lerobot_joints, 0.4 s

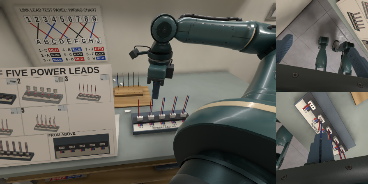R joints 1 107 20 129 116 -94 10, 298 -333 157, 0 0 -100, 54 -84 0, 1. L joints 140 38 -120 85 -53 98 -141, 460 233 269, 0 0 -100, 0 -100 0, 110. Torso joints 260. Base. Head -43 35. Camera 94 -60 405, 60 -55 -58, -68 -73 0
{"right_j1.pos": 0.7, "right_j2.pos": 107.0, "right_j3.pos": 20.0, "right_j4.pos": 128.9, "right_j5.pos": 116.4, "right_j6.pos": -94.4, "right_j7.pos": 10.5, "right_grip.pos": 1, "left_j1.pos": 139.9, "left_j2.pos": 38.2, "left_j3.pos": -119.8, "left_j4.pos": 85.0, "left_j5.pos": -53.3, "left_j6.pos": 98.1, "left_j7.pos": -140.7, "left_grip.pos": 100, "t1.pos": 259.9, "forward.pos": 0.0, "left.pos": 0.0, "turn_left.pos": 0.0, "pan.pos": -42.7, "tilt.pos": 35.1}

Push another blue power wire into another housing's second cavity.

{"right_j1.pos": -0.8, "right_j2.pos": 106.4, "right_j3.pos": 18.6, "right_j4.pos": 130.1, "right_j5.pos": 114.1, "right_j6.pos": -92.7, "right_j7.pos": 11.1, "right_grip.pos": 0, "left_j1.pos": 139.8, "left_j2.pos": 38.2, "left_j3.pos": -119.8, "left_j4.pos": 85.0, "left_j5.pos": -53.3, "left_j6.pos": 98.1, "left_j7.pos": -140.7, "left_grip.pos": 100, "t1.pos": 259.8, "forward.pos": 0.0, "left.pos": 0.0, "turn_left.pos": 0.0, "pan.pos": -42.7, "tilt.pos": 35.1}
